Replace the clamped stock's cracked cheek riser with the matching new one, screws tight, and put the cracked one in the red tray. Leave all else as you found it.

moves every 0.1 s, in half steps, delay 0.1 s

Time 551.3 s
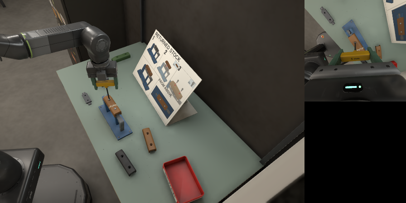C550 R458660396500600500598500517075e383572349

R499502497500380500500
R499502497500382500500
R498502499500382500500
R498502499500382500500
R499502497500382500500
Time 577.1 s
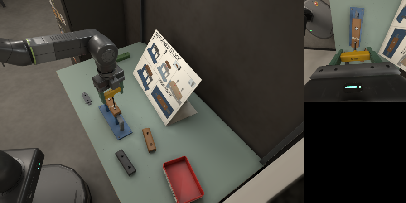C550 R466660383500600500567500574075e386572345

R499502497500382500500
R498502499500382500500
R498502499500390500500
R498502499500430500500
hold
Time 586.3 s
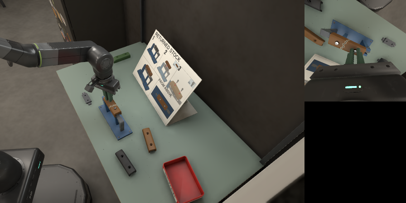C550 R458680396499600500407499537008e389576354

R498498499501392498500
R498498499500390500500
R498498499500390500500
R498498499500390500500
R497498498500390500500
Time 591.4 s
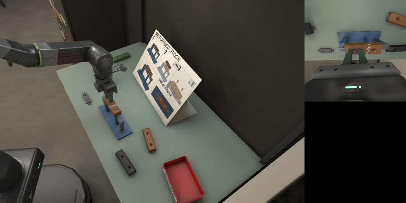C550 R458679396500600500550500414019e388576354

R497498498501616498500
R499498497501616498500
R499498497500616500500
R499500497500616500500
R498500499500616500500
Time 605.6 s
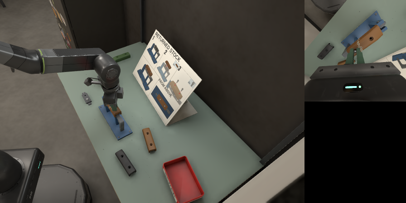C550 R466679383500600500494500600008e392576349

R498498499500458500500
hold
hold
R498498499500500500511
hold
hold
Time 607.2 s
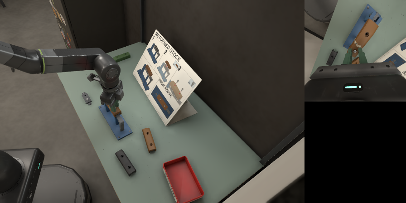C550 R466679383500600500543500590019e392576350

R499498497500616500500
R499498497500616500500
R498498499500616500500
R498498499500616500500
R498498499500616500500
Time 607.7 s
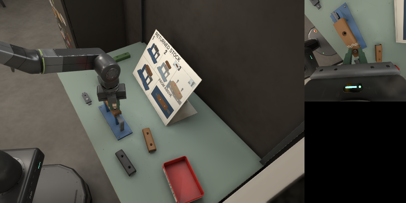C550 R466679383500600500600500504019e392576349

R497500498500616500500
R497500498500616500500
R499498497500616500500
R499498497500616500500
R498498499500616500500
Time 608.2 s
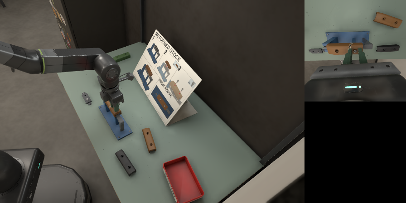C550 R466679383500600500550500413019e392576350

R498498499500616500500
R498498499500616500500
R498500499500616500500
R498500499501616498500
R499498497501616498500
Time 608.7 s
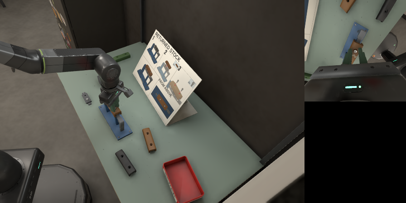C550 R466680383500600500446500416019e392576350

R498498496500616500500
R497498498500616500500
R498498499500608500500
R498498499500568500500
R499500497500524500500
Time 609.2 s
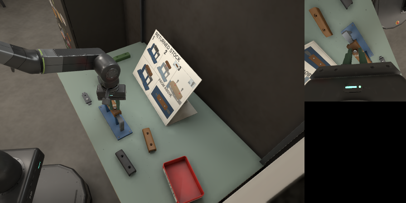C550 R466679383500600500400500502019e392576350

hold
hold
R497498498500500500481
hold
R498498499
hold
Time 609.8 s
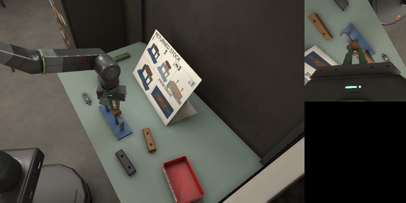C550 R466680383500600500400500507009e392576350

R498498499500492500500
R498498499500450500500
R498498499500406500500
R498498499500386500500
R498498499502382501500
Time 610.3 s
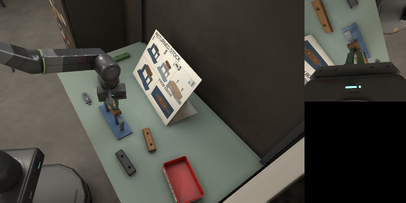C550 R466680383500600499404500471008e392576350

R498498499502380501500
R498498499500380500500
R498498499500382500500
R498498499500382500500
R498498499500382500500
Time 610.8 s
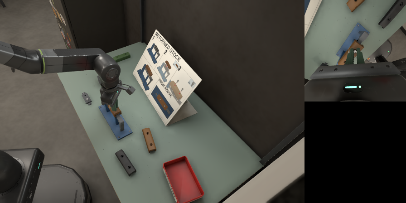C550 R466680383500600500484500401008e392576350

R498498499500380500500
R498498499500380500500
R498498499500382500500
R498496499500382500500
R498496499500380500500
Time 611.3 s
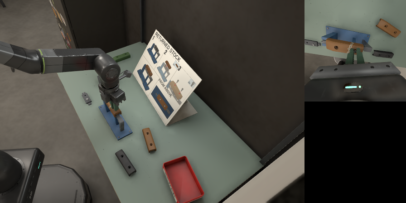C550 R466680383500600500582500442008e392576350

R497496498500380500500
R498494499500382500500
R498494499500382500500
R498494499502382501500
R498492499502380501500
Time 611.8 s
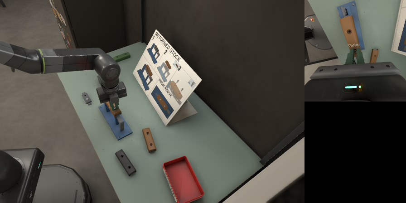C550 R466679383500600500588500548008e392576350

R498492499501380498500
R498492499501382498500
R497494498500390500500
R499500497500430500500
hold
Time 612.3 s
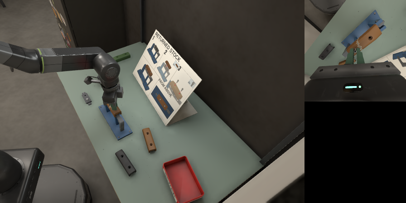C550 R466678383500600500497500600008e392575349

R498498496500496500500
R497498498
R496494500
R490474501500504500500
R479456504500506500500
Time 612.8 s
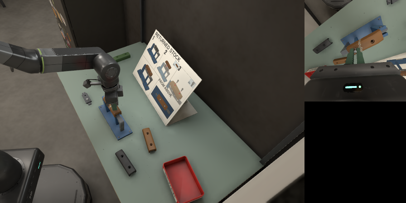C550 R465678383500600500486500599008e391575349

R443464517500512500500
R407486530500520500500
R393506541500522500500
R397518550502522501500
R404528558502524501500
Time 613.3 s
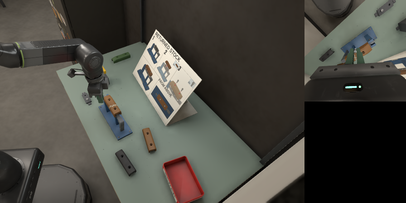C550 R448673389500600499500501600008e379570346

R411532565502524501500
R422538574502524501500
R431544580502524501500
R441548586500522500500
R450554586500522500500
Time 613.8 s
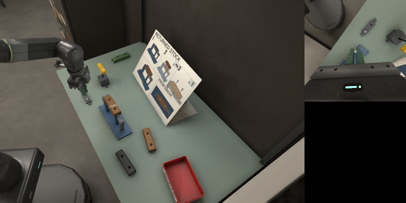C550 R426682408500600500522500598008e372571354

R459566583502522501500
R468572572502522501500
R481570547502518501500
R492558521502512501500
R499534506
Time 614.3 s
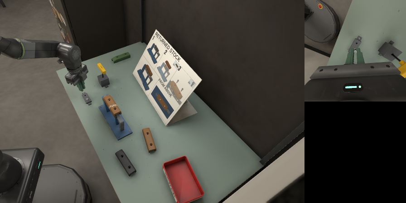C550 R415700428500600499541501591008e374580373

hold
hold
R499498497
hold
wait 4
R501510498
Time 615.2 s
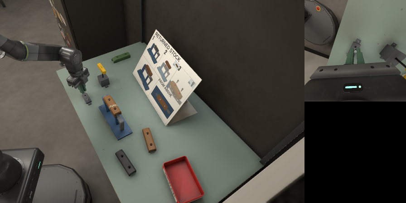C550 R415705429500600500543500590008e375582376

R501520498
R501520498
R499516497
R499516497
R498516499
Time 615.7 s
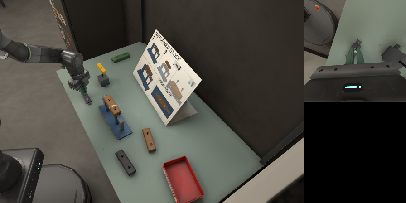C550 R415709429500600500543500590008e376583378

hold
hold
R501500498
hold
hold
hold
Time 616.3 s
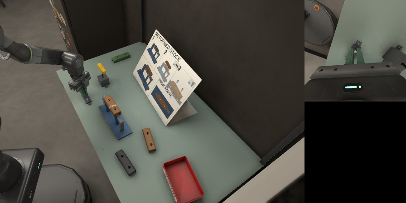C550 R415711429500600500543500590008e377585379

R499498497500500500540
R499498497500500500540
R498500499500500500540
R498500499501500498531
hold
R501498498500500500500
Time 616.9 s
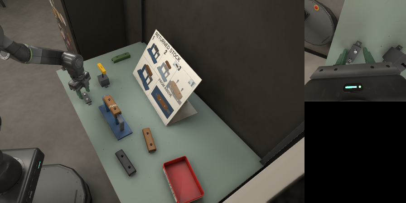C550 R415711429500600500543500590048e377585379

hold
hold
R499480497500502500500
R500446496500506500500
R509414489500512500500
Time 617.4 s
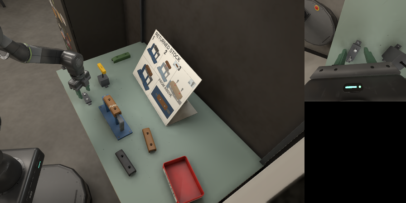C550 R415708429500600500544500590054e376584379

R522394479500520500500
R540390466500524500500
R555398452500524500500
R569414441500524500500
R578428433500524500500
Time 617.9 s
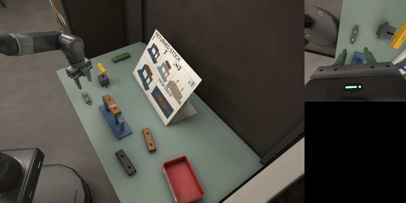C550 R425681421500600500560500580054e374574362

R584444427500524500500
R589458423498524499500
R594476419498524499500
R595496417500524500500
R580524429500522500500
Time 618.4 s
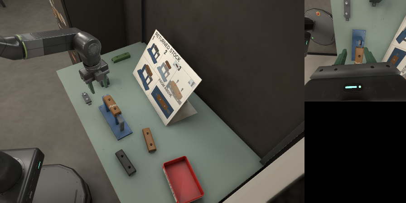C550 R449670400500600501577500564054e380572352

R556552450498518499500
R530566474498512499500
R511562490
R500544496
R497518498
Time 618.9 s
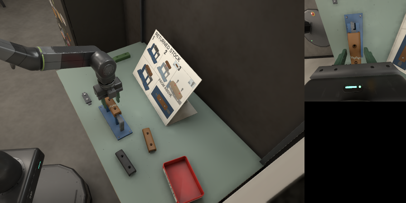C550 R460684391499600500584500554054e391576353

hold
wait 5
R499498497500500500460
R499498497500500500460
R498500499500500500460
hold
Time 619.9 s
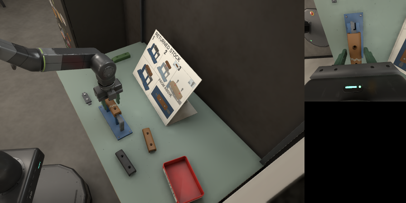C550 R460685391500600500584500555054e391577354

R498498499500500500463
hold
R499482497
R501454498
R523444486501502498500
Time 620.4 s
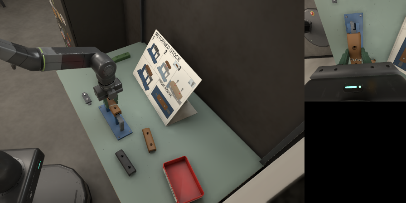C550 R460683391499600500584501555035e391577354

R564458464501506498500
R596478446500508500500
R607492439500506500500
R608502434500506500500
R604508430500506500500
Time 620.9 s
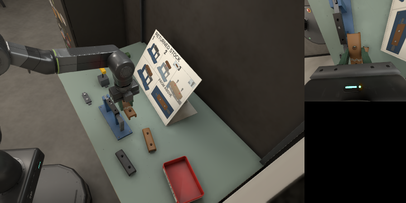C550 R481675380499600500586500550035e400579350

R600510425499506497500
R595512420499508497500
R591516415500508500500
R588520413500506500500
R583522410499506497500
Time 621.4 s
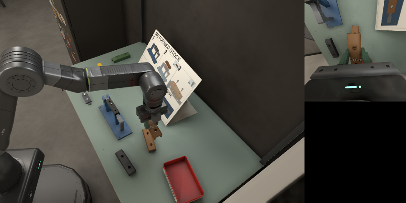C550 R508679359499600500590501544035e419591346

R577524404499508497500
R572528401501508498500
R567532401500506500500
R563538400498506499500
R557546402498508499500
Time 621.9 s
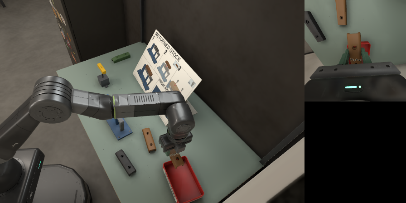C550 R529687332499600500592501539035e437607335

R544554417
R529558445501504498500
R514544473
R502520492498502499500
hold
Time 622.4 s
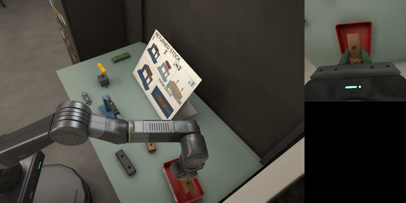C550 R538701316500600501594500535035e448622327

hold
hold
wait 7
R499516497
R501534494
R500544496
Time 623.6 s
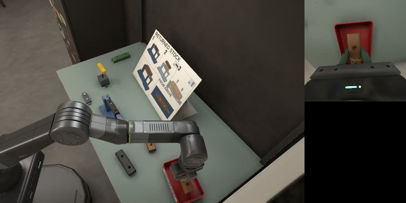C550 R538703316500600500594500535035e448623327

R498538499
R497532501
R498522499
R498510499
R498502499
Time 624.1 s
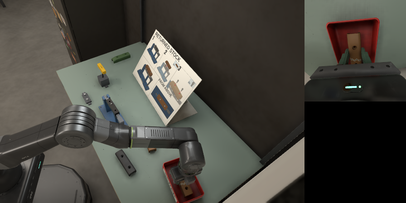C550 R538713316500600500594500535035e450627327

hold
hold
R497498501500500500512
hold
hold
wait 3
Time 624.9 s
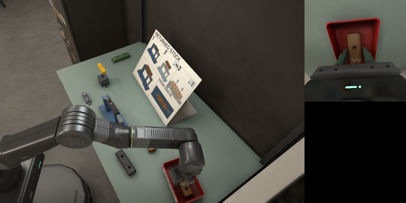C550 R538713316500600500594500535047e450627326

R498484499
R500460500
R494438506
R484430518
R469438540500502500500
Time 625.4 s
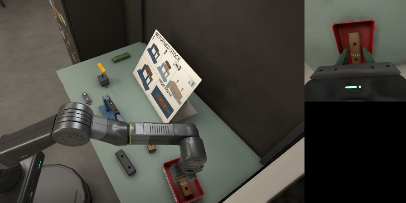C550 R538704317500600500594500535047e449624327

R450454568500504500500
R434470586500504500500
R428482592500504500500
R428492592500504500500
R431500591500504500500
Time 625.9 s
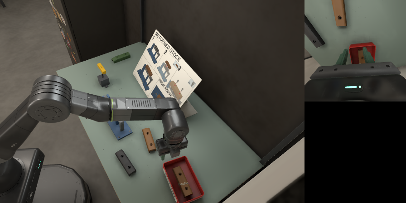C550 R522695337500600500595500531047e436606335

R431508591502504501500
R430516588502504501500
R441526574
R461536549500502500500
R481534524
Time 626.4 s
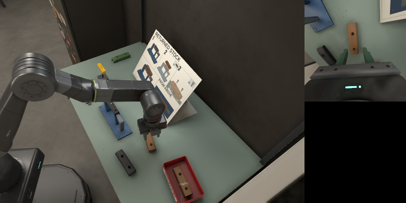C550 R506699359500600500596500529047e425596346

R490516508
R496502500
hold
hold
hold
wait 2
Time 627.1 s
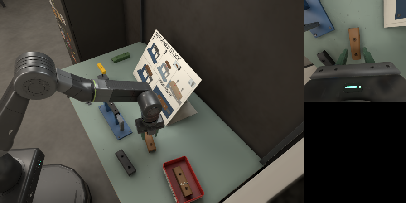C550 R504703361500600500596500528047e425597348

hold
hold
hold
R499498497
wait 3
R497522510500500500511
R494546517
R494552513500498500500
R498542503
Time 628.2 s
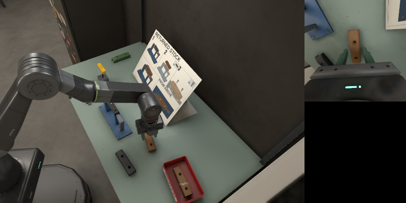C550 R504708363500600500596500528047e427599350

R498524499
hold
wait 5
R498498499500500500460
R498498499500500500460
R498498499500500500460
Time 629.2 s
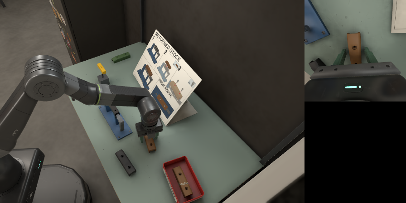C550 R504714364500600500596500529058e429602351

hold
R498498499500500500460
R498498499500500500490
R498480499500500500490
R498450499500498500490
